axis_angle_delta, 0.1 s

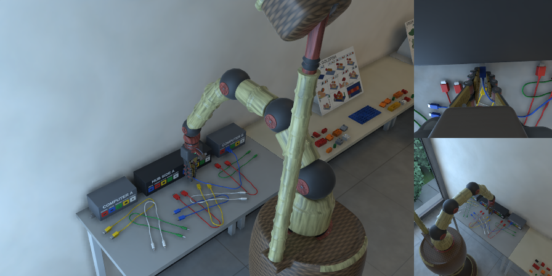R 682 46 40, 1 0 -100, 10 -100 0, 15. Base. Camera -593 879 1423, 65 -46 -61, -57 -82 3

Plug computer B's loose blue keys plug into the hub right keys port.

position: -0.3 0.0 -1.6; rotation: -0.36 0.93 0.08 0.1; gripper: 0.9
base: 0.0 0.0 0.0
